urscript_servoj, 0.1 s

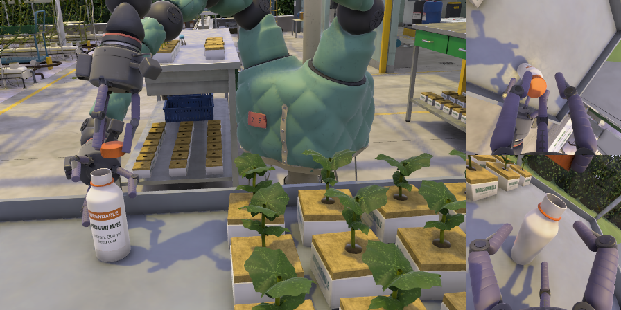R joints 0 67 35 34 95 44 -21, 778 94 98, 54 82 -21, 52 -13 84, 102. L joints -10 53 4 66 -51 46 -27, 769 139 211, 42 20 -88, 80 38 47, 45. Torso joints 252. Camera 1102 728 434, -68 -64 -36, -68 73 -4
servoj([0.0037, 1.1713, 0.6157, 0.5946, 1.6590, 0.7759, -0.3692]) # right
rq_move(0) # right
servoj([-0.1680, 0.9292, 0.0671, 1.1456, -0.8816, 0.8000, -0.4662]) # left
rq_move(144) # left
set_torso([0.252])

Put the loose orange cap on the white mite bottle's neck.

servoj([-0.0157, 1.3332, 0.5142, 0.4988, 1.6431, 0.7571, -0.3251]) # right
servoj([-0.2296, 1.0923, 0.0189, 0.9349, -0.8836, 1.0195, -0.2493]) # left
rq_move(163) # left
